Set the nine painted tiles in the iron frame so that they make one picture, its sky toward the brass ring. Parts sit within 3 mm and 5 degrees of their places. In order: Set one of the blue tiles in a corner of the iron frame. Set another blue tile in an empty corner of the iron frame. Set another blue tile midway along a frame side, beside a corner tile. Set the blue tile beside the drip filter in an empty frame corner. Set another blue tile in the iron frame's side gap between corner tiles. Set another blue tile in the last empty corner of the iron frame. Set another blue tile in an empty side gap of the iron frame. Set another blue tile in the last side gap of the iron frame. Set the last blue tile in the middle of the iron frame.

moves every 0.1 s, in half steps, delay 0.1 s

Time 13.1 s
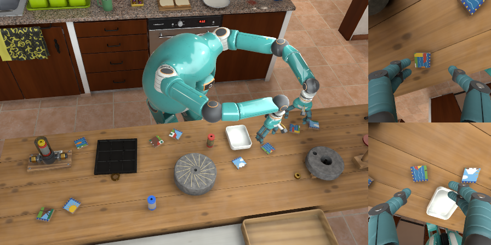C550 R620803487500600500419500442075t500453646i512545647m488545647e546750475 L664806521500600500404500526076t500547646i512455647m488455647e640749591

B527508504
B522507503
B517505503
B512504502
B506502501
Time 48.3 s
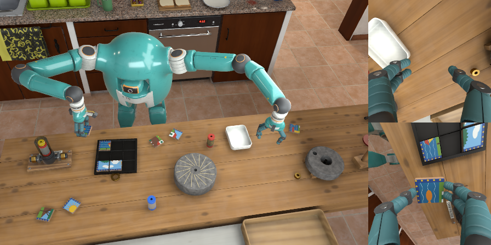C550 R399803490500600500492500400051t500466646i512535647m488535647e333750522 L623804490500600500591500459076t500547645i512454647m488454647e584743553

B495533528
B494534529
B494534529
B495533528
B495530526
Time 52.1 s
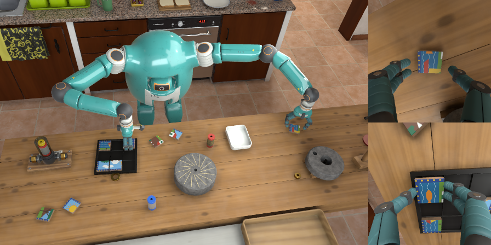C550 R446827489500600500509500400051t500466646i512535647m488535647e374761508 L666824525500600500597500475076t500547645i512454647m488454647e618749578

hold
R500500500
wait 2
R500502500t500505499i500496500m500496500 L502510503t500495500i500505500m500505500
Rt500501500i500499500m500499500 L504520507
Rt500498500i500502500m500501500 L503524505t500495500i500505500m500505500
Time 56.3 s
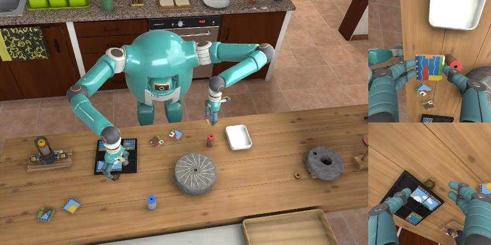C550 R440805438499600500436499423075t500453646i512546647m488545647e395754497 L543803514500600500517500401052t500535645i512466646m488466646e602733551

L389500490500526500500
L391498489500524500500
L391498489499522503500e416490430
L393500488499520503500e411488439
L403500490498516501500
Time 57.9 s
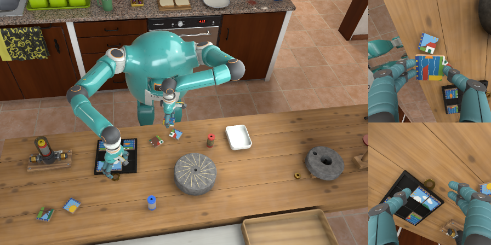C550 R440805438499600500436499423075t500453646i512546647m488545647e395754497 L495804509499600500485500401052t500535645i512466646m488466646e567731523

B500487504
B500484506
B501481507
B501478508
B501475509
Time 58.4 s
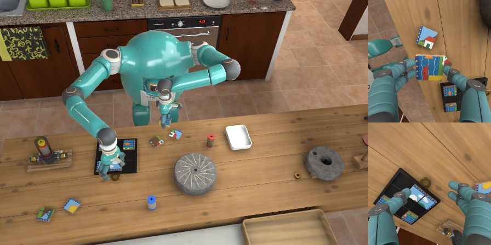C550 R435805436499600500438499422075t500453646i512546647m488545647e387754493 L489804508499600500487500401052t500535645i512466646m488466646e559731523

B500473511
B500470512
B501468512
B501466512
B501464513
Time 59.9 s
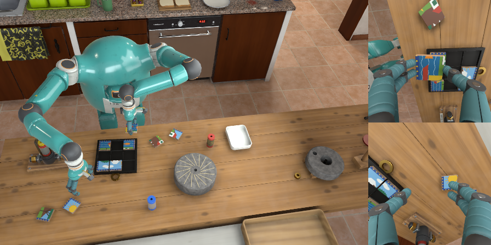C550 R405805416499600500450499413075t500453646i512546647m488545647e349754465 L447804496499600500502500400052t500535645i512466646m488466646e514731522

B501468512
B501470511
B501473510
B501476509
B500479508
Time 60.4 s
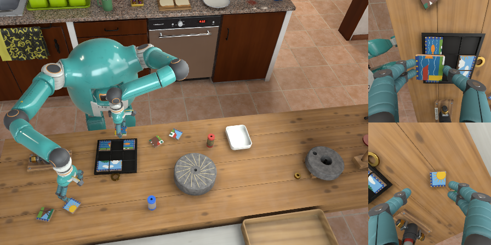C550 R397805410500600500454499411075t500453646i512546647m488545647e339754457 L435804491499600500506500400052t500535645i512466646m488466646e502731520

B500482507
B500485506
B500489505
B500492503
hold
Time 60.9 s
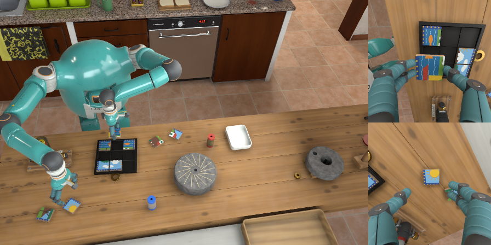C550 R393805406500600500456499410075t500453646i512546647m488545647e335754453 L430804489500600500508500400052t500535645i512466646m488466646e496731519

hold
hold
R500512500 L502512499
R499528498 L499528498
R498548497502502499500 L499546498
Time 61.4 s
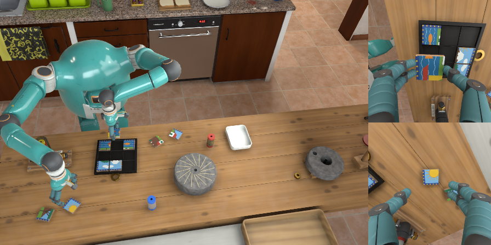C550 R393807406499600500456499410075t500453646i512546647m488545647e334756452 L430806488499600500509500400052t500535645i512466646m488466646e496732518

R501556497 L501554497
R499558498500504500500 L501554497499502498500
R499550498 L502548499
R499538498 L500538500500500500500
R500528500 L500528500
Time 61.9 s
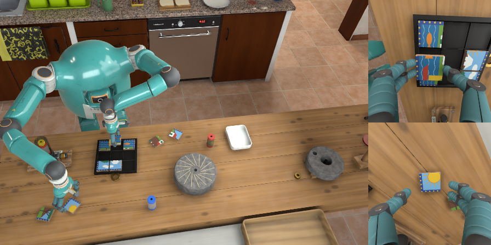C550 R392821405500600500454500411075t500453646i512546647m488545647e334762452 L430819488500600500508500400052t500535645i512466646m488466646e495740514

R500518500 L500518500
R500512500 L500512500
R500508500 L500506500
L500504500
R500502500
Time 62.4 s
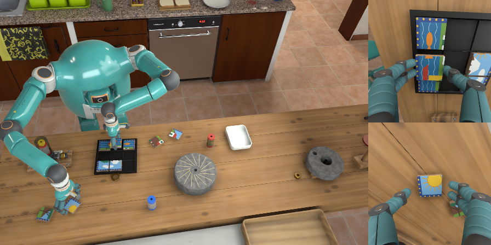C550 R393825405500600500454500411075t500453646i512546647m488545647e334764452 L430823488500600500508500400052t500535645i512466646m488466646e495741514

L500500500
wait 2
L502502499
L504508500
L504512500
L501512502
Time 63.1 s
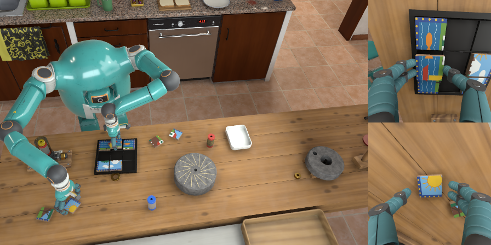C550 R393825405500600500454500411075t500453646i512546647m488545647e334764452 L430825488500600500508500400052t500535645i512466646m488466646e495742514

L500508500
L500504500
hold
hold
hold
R500510500t500505500i500495500m500495500 L500502500t500496500i500504500m500504500
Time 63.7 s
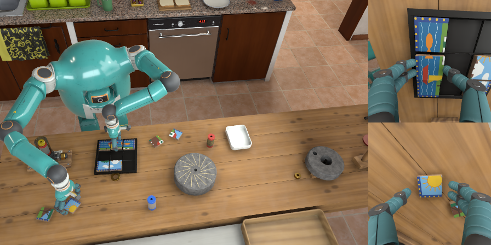C550 R393825405500600500454500411075t500453646i512546647m488545647e334764452 L430826488500600500508500400052t500535645i512466646m488466646e495743513

R500520500 L500504500t500501500i500501500m500501500
R500524500t500505500i500495500 Lt500501500i500499500m500499500
R499522498t500505500i500495500m500495500 L500498500t500502500i500497500m500497500
R500516500t500505500i500495500m500495500 L500482500t500503500i500495500m500495500
R500508500t500505500i500495500m500495500 L505464502500502500500t500507500i500492500m500492500e504474511
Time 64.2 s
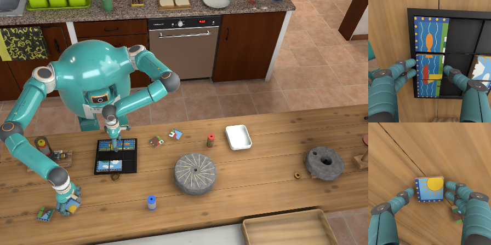C550 R392830405500600500454500411060t500461646i512538647m488538647e334766452 L430825488500600500508500400058t500538645i512463647m488464647e495743514

R500502500t500505500i500495500m500495500 L530448509500506500500t500509500i500491500m500491500
Rt500505500i500495500m500495500 L559442515500512500500m500493500
Rt500505500i500495500m500495500 L587454525500516500500t500504500
Rt500502500i500499500m500499500 L605472529500520500500
Rt500505499i500497499m500496499 L611486532503524501500
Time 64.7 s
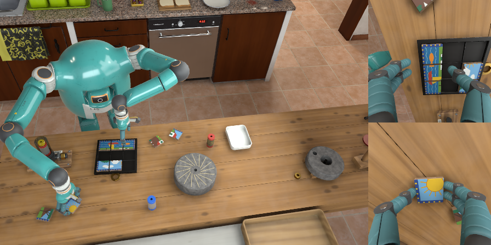C550 R392830405500600500454500411053t500465646i512535647m488535647e334766452 L445813492500600499498499400075t500546646i512455647m488455647e505736524

R500498500t500508498i500494499m500494499 L611492532502526499500e571504595
R500482500500502500500t500509498i500492499m500492499 L613496531500526500500e558502600
R504462503500506500500t500509498i500492499m500492499 L614500533502526499500
R515442515500526500500 L612504534502526499500
R529426527499548498500t500509498 L611504532500526500500
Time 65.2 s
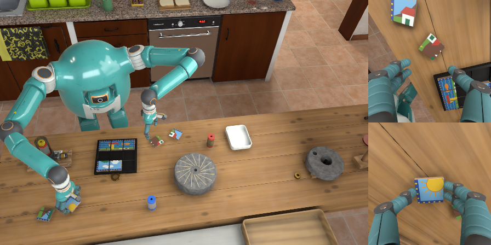C550 R394823407500600500446500416051t500466645i512534647m488534647e334763452 L479812502500600500472500404075t500547646i512455647m488455647e526739556

R539438542500564500500 L609512531500524500500
R547458552500570500500 L603522530502520499500
R552474553500572500500 L586530523501516497500
R550484552500572500500 L563536518499512498500
R549490551500572500500 L535536510
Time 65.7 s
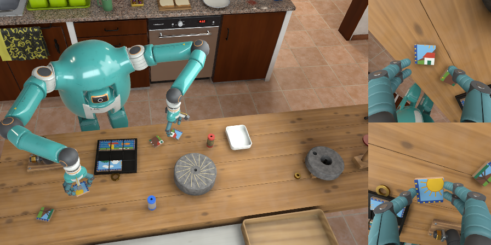C550 R406812420500600499407500464051t500466645i512534647m488534647e339758452 L503819509500600500456500410075t500547646i512455647m488455647e531743575

R545492548502572499500e525488500 L514532504500504500500e500502500
R544496546502572499500 L503524501
R546498545500572500500 L499514498
R544500546500572500500 L500510500
R544498546499572498500
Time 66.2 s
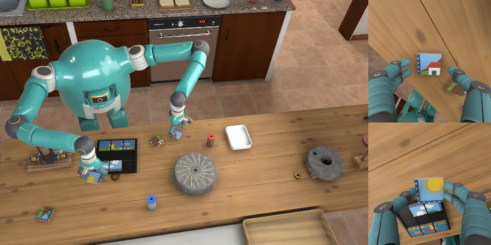C550 R417811431500600500403500523051t500466645i512534647m488534647e345756452 L505824509500600500455500411075t500547646i512455647m488455647e531744575

R545502548499572498500
R545504548500572500500
R548504549502572499500
R550506550502570499500
R552512553500570500500
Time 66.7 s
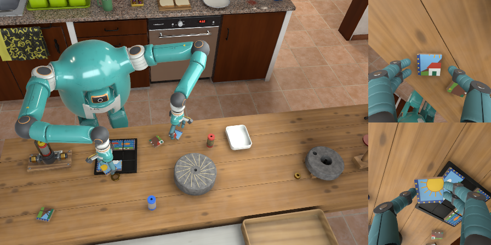C550 R431812446500600500443500582051t500466645i512534647m488534647e357756452 L505824509500600500455500411075t500547646i512455647m488455647e531744575

R552518556500568500500
R546526550500558500500e546504509
R538534540500546500500
R525536525500532500500
R510530510500518500500
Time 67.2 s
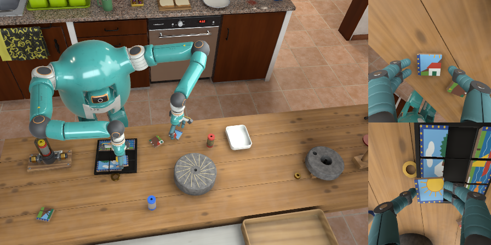C550 R443820458500600500488500599051t500466645i512534647m488534647e368758455 L505824509500600500455500411075t500547646i512455647m488455647e531744575

R501522502
R500514500501502497500
R500508500
R500504500500500500500
hold
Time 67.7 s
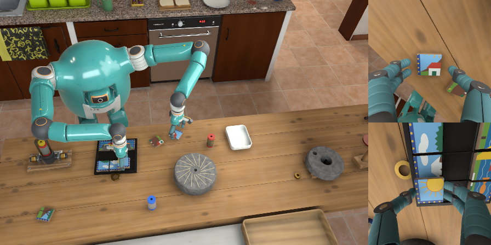C550 R443823458501600500492500600051t500466645i512534647m488534647e368760454 L505824509500600500455500411075t500547646i512455647m488455647e531744575

hold
hold
R507502501
R516504500
R520506503
R520504503
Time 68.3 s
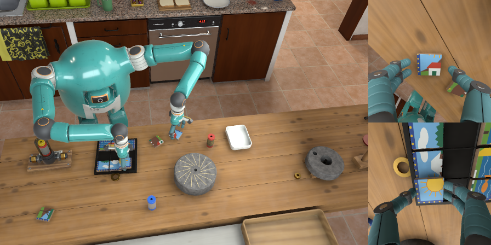C550 R445824458500600500492500600051t500466645i512534647m488534647e370761455 L505824509500600500455500411075t500547646i512455647m488455647e531744575

R514504501
R509502500
R504506500
R503508501
R500510500
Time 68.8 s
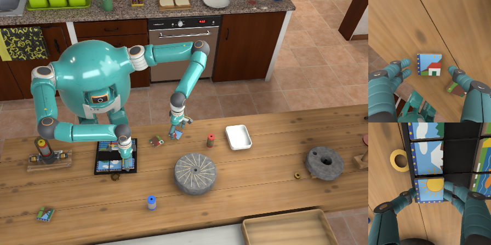C550 R448826458500600500492500600051t500466645i512534647m488534647e373762456 L505824509500600500455500411075t500547646i512455647m488455647e531744575

R500508500
hold
R500502500
hold
hold
hold
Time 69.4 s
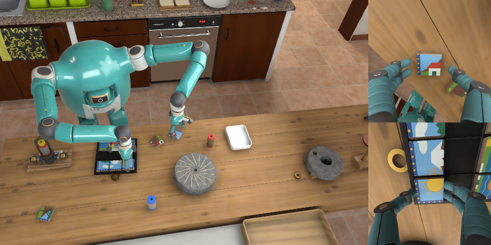C550 R448827458500600500492500600051t500466645i512534647m488534647e373763456 L505824509500600500455500411075t500547646i512455647m488455647e531744575

Rt500505499i500496499m500496499 L497510502500498500500t500495500i500505500m500505500
R500502500t500499500i500499500m500499500 L493520504502496499500
Rt500499500i500502500m500502500 L495524503t500495500i500505500m500505500
R500498500t500497500i500503500m500503500 L498522501t500495500i500505500m500505500
R500480500t500497500i500504500m500504500 L500516500t500495500i500505500m500505500
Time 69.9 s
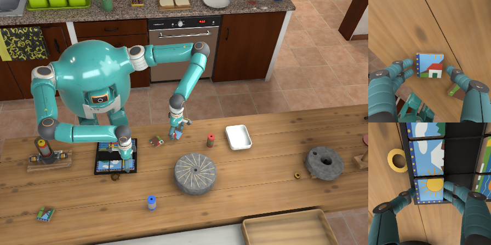C550 R448827458500600500492500600055t500464645i512536647m488536647e373763456 L504829510500600501456501410064t500541646i512460647m488460647e531746573

R495460496500494500500t500492500i500508500m500508500 L500508500t500495500i500505500m500505500
R472446479500476500500t500490500i500509500m500509500 Lt500495500i500505500m500505500
R446442461501454502500 Lt500495500i500505500m500505500
R428454444501438502500 Lt500495500i500505500m500505500
R422472438500430500500 Lt500499500i500501500m500501500
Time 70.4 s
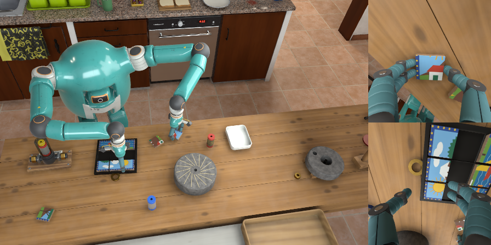C550 R438814451500600500462500592075t500453645i512546647m488546647e363756454 L504830510500600500456500410053t500536646i512466647m488466647e532746573

R421488441500428500500 Lt500495499i500503499m500503499
R428492444500426500500 L500498500t500492498i500506499m500506499
R431496447501426502500 L500482500t500490498i500507499m500507499
R432498448501426502500 L498458497499504498500i500508499m500507499
R434500452500426500500 L478434485499514498500m500508499
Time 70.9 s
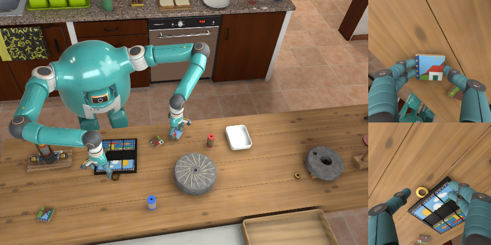C550 R418812435500600500412500548076t500453645i512546647m488546647e345756452 L504826509500600500455500411052t500535645i512466647m488466647e531745574

R437500453500426500500 L454422471500526500500
R439500452498424501500 L425434452501538502500e484472434
R438502450498426501500 L408458441501546502500
R438500450500426500500 L398476435500554500500
R437502453501426502500 L395490435500556500500
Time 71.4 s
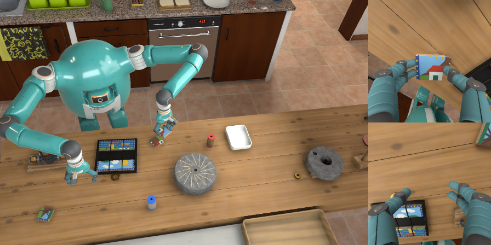C550 R401812422500600500402500480076t500453645i512546647m488546647e333757453 L484811497500600500426500433052t500535645i512466647m488466647e526740556

R436498451501426502500 L392496434500558500500e448498385
R433500450500426500500 L395504435500556500500e439500390
R431502447500426500500 L398512435500552500500e437508400
R428506444500426500500 L402518438498546501500e432516407
R424512442500426500500 L417530450499536503500
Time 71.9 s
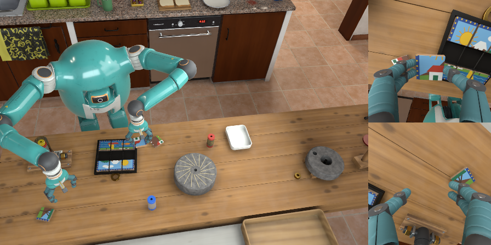C550 R383813408500600500437500422076t500453645i512546647m488546647e324758454 L456813479501600500403501477052t500535645i512466647m488466647e510741527

R423516440500430500500 L437536462501526502500
R432528448498442501500 L465538478500516500500
R445536459498454501500 L486536492498508501500
R469536476500470500500 L497526499498504501500
R488534491500484500500 L500514500
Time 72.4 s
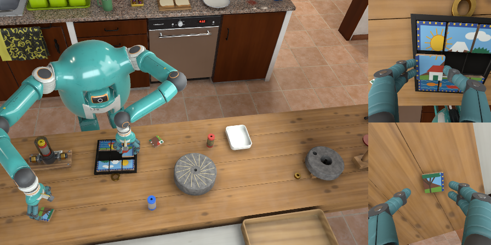C550 R366820396500600500480500402076t500453645i512546647m488546647e321762455 L447822473500600500400500492052t500535645i512466647m488466647e503747518

R498526497500492500500 L500508500
R500516500
R500506500
R500504500
R500502500
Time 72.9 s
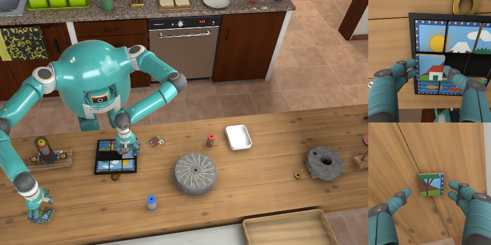C550 R366824395500600500484500401076t500453645i512546647m488546647e321764455 L446823473500600500400500492052t500535645i512466647m488466647e503748518

hold
hold
L502504503500498500500
L504508507
L503512505
L501512502
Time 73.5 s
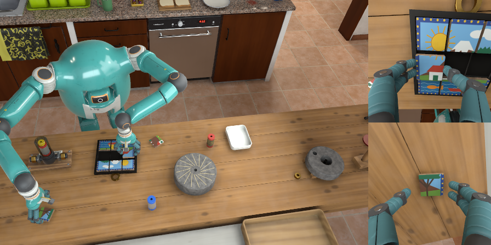C550 R366824395500600500484500401076t500453645i512546647m488546647e321764455 L447825474500600500400500491052t500535645i512466647m488466647e504749518

L498508501
L497504499
hold
hold
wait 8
R501510497t500505500i500495500m500495500 L500502500t500495499i500504499m500504499
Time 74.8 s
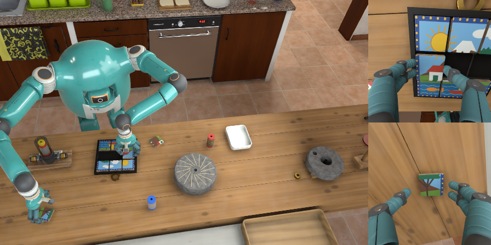C550 R366824395500600500484500401076t500453645i512546647m488546647e321764455 L447826474500600500400500491052t500535645i512466647m488466647e504750518

R501522493499502503500 Lt500499500i500501500m500501500
R502528495t500505500i500495500m500495500 L500502500t500501500i500498500m500498500
R502526499t500505500i500495500m500495500 L499498498t500503500i500497500m500497500
R500518500t500505500i500495500m500495500 L500484500t500504500i500496500m500496500
R500508500t500505500i500495500m500495500 L504468503t500508500i500492500m500492500
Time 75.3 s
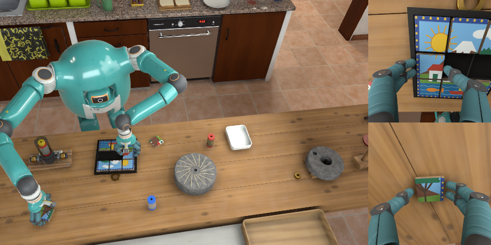C550 R366830394499600500483500402061t500460645i512539647m488539647e322766454 L447825474500600500400500491058t500538645i512463647m488464647e504749518

R500504500t500505500i500495500m500495500 L524456514498490501500t500509500i500490500m500490500
Rt500505500i500495500m500495500 L543454529500478500500e536464544
Rt500505500i500495500m500495500 L559466540500470500500i500496500m500496500
Rt500501500i500495500m500499500 L565482544500466500500
Rt500502500i500499500m500499500 L565496544503466501500
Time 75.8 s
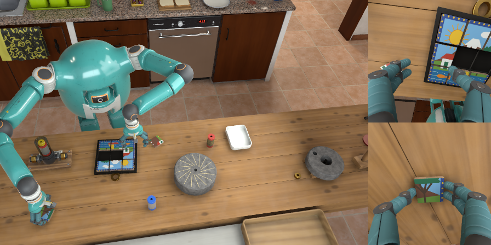C550 R366830394499600499483499402054t500465646i512535647m488535647e322766454 L459816482500600499404500471076t500547645i512454647m488454647e513742530

R500502500t500505499i500497499m500496499 L563500543503466501500
R500486500t500509498i500494499m500493499 L563504543500466500500
R502464503500502500500t500510498i500493499 L562508541500468500500
R513438520499512498500m500492499 L558516539500472500500e530500559
R528428542500522500500e485460506 L548524533500478500500e521502546
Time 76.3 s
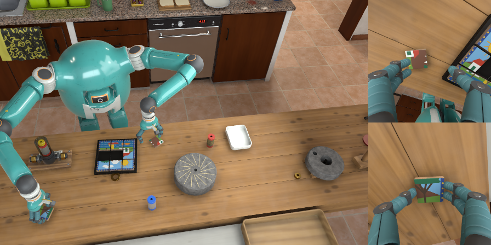C550 R368823396500600499479499402052t500466645i512535646m488535647e321763455 L475818494499600500417499444076t500547645i512454647m488454647e524742547

R539438563500528500500i500493499e485460506 L530528520502486499500
R551456575500534500500 L514526508
R551478579502538499500 L504524503500498500500
R551482575502538499500 L500514500
R547488572500538500500 L500508500
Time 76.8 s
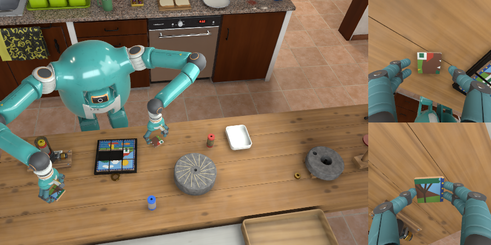C550 R380812415499600500450499413052t500466645i512535646m488534647e318756456 L479824496499600500422499438076t500547645i512454647m488454647e526745550

R547494572500538500500
R545496569502538499500
R544498567502538499500
R543500565500538500500
R544500567500538500500
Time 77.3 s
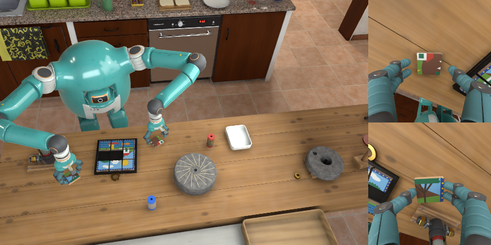C550 R392811434499600499423499436052t500466645i512535646m488534647e321756455 L479824496499600500421499438076t500547645i512454647m488454647e526745550

R545500569500538500500e528490493
R546500571499538498500
R547504572501538497500
R551508575502538499500
R554510580500536500500
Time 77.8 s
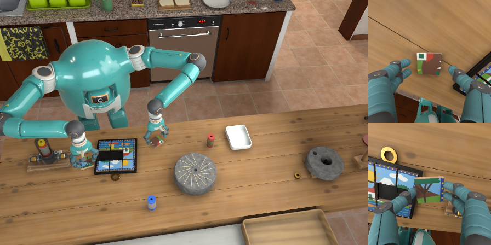C550 R405812454500600499406499467051t500466645i512535646m488534647e331755453 L479824496499600500421499438076t500547645i512454647m488454647e526745550

R554518580500534500500
R546528571502530499500
R535536554502524499500
R520538532500514500500
R510532513500508500500
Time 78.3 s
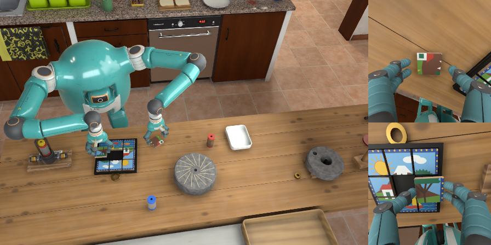C550 R416820470499600499400499490051t500466645i512535646m488534647e344759451 L479824496500600500421499438076t500547645i512454647m488454647e526745550

R502524503
R500516500
R500508500
hold
R500500500
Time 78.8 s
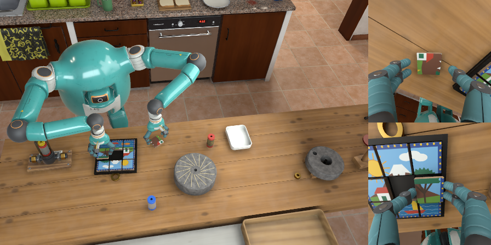C550 R416824471499600500400499492051t500466645i512535646m488534647e345761451 L479824496499600500421499438076t500547645i512454647m488454647e526745550

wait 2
R503500501
R503502501
R503506501
R500510500
R500510500
R500508500
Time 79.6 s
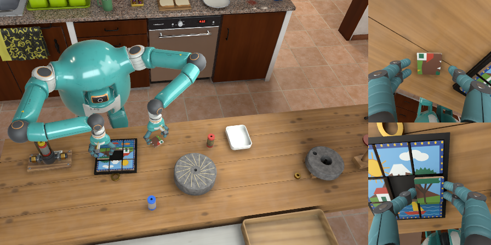C550 R417826471499600500400499492051t500466645i512535646m488534647e345763451 L479824496499600500421499438076t500547645i512454647m488454647e526745550

hold
R500502500
hold
hold
hold
R498502501t500505500i500497500m500496500 L498510501501500497500t500495500i500505500m500505500
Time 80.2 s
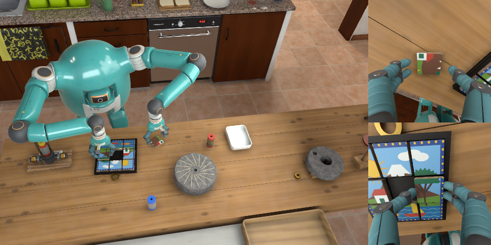C550 R417827471499600500400499492051t500466645i512535646m488534647e345763451 L479824496499600500421499438076t500547645i512454647m488454647e526745550

Rt500499500i500499500m500499500 L499520503
Rt500499500i500502500m500501500 L499526503t500495500i500505500m500505500
R502498499t500498500i500503500m500503500 L498524501t500495500i500505500m500505500
R499482498499500498500t500497500i500504500m500504500 L500516500t500495500i500505500m500505500
R495462496501500497500t500492500i500508500m500508500 L500508500t500495500i500505500m500505500
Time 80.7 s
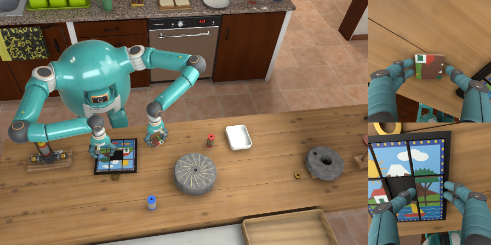C550 R417825471500600500400500492057t500463645i512537646m488537647e345762451 L479830497501600500421501438061t500539645i512461647m488462647e526747548

R477452474t500490500i500509500m500509500e465466503 Lt500495500i500505500m500505500
R457454451 Lt500495500i500505500m500505500
R438466434 Lt500495500i500505500m500505500
R429484425 Lt500499500i500501500m500501500
R427494422 Lt500496499i500503499m500503499
